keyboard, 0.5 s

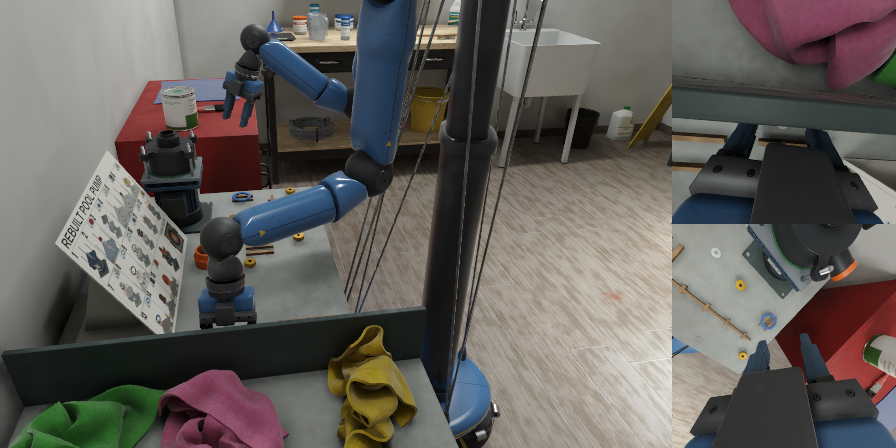R -276 459 1368, -31 95 0, -88 -29 38, 45. L -187 681 690, 2 97 -24, -100 0 -9, 68. Base. Camera 724, 1 50 86, 100 -1 0

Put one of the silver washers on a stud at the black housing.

L> a2 f29 x33
